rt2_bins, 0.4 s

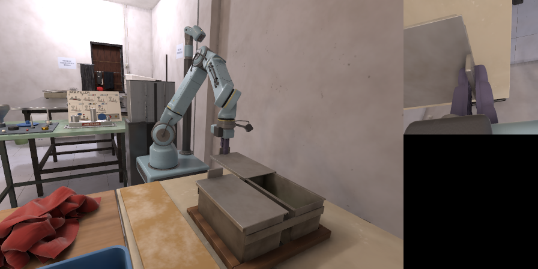R 449 104 115, 1 1 -100, -100 3 -1, 5. Base. Camera 1036 -329 354, -84 48 -24, 48 87 4

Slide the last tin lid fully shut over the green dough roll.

0 192 127 129 128 128 128 255 128 128 128
